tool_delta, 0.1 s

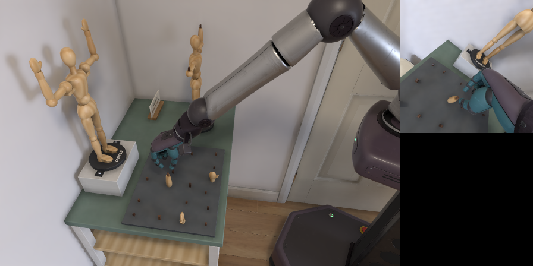R -113 634 553, 0 100 0, -99 0 15, 8, tips 15 30 125, 15 63 125, 7 44 74, -10 40 66, -21 39 60. Camera 745, -1 67 74, 100 1 0

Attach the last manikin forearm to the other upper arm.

R500500503500500500501t500500500i500500500m500500500r500500500l500500500
